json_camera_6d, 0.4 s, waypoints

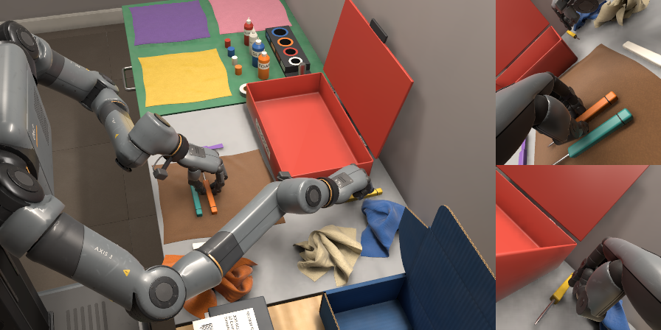R 250 64 1235, 39 43 82, 73 -68 0, 0, tips 24 44 81, 24 48 124, 6 44 75, -13 40 67. L -95 58 1270, 2 69 72, -98 16 -12, 9, tips 17 -34 123, 25 -60 124, 6 -59 124, -14 -43 57. Base. Camera 971, 1 -69 -72
{"right": {"position": [0.250, 0.064, 1.235], "rotation": [-0.554, -0.598, 0.579, 0.734, -0.679, 0.001], "gripper": 0.000, "thumb": [0.024, 0.044, 0.081], "index": [0.024, 0.048, 0.124], "middle": [0.006, 0.044, 0.075], "ring": [-0.013, 0.040, 0.067]}, "left": {"position": [-0.095, 0.058, 1.270], "rotation": [0.203, 0.707, -0.678, -0.979, 0.162, -0.124], "gripper": 0.009, "thumb": [0.017, -0.034, 0.123], "index": [0.025, -0.060, 0.124], "middle": [0.006, -0.059, 0.124], "ring": [-0.014, -0.043, 0.057]}, "base": [0.000, 0.000, 0.000]}

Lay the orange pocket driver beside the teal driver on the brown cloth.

{"right": {"position": [0.250, 0.064, 1.234], "rotation": [-0.554, -0.598, 0.579, 0.734, -0.679, 0.001], "gripper": 0.000, "thumb": [0.023, 0.044, 0.080], "index": [0.024, 0.047, 0.124], "middle": [0.006, 0.044, 0.075], "ring": [-0.013, 0.040, 0.067]}, "left": {"position": [-0.096, 0.058, 1.270], "rotation": [0.203, 0.707, -0.678, -0.979, 0.162, -0.124], "gripper": 0.014, "thumb": [0.017, -0.030, 0.123], "index": [0.025, -0.063, 0.124], "middle": [0.006, -0.064, 0.124], "ring": [-0.014, -0.041, 0.066]}, "base": [0.000, 0.000, 0.000]}
